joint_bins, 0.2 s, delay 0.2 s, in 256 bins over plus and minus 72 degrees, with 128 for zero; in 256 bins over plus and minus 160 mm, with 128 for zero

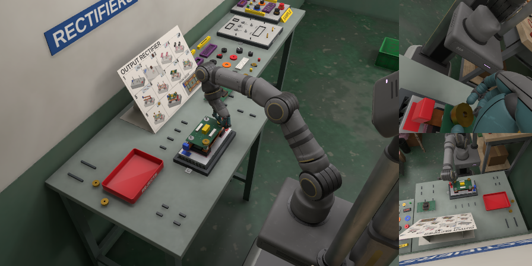R joints 27 44 21 56 -5 112 -162, 473 -115 103, 10 -5 -99, -89 44 -11, 20, tips 13 17 90, 14 62 91, 5 37 62. Torso joints 421. Base. Camera 65 777 1032, 35 -62 -71, -87 -49 0

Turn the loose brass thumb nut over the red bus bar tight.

128 128 128 128 128 128 128 65 128 128 128 128 128 128 128 128 128 128 128 128 128
